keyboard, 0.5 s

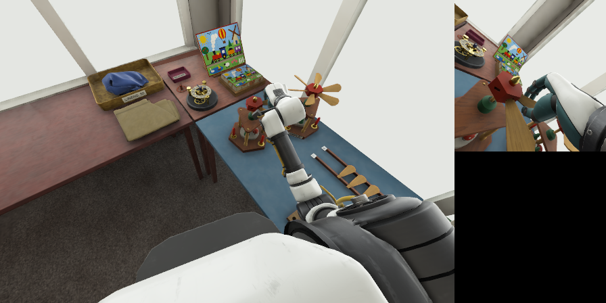R 175 498 584, 7 86 51, -19 -49 85, 20, tips 15 27 125, 24 62 126, 7 63 125, -10 43 56, -22 42 51. Base. Camera 732, 0 83 55, 100 0 0

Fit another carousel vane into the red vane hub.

> a1 s20 e20 x15
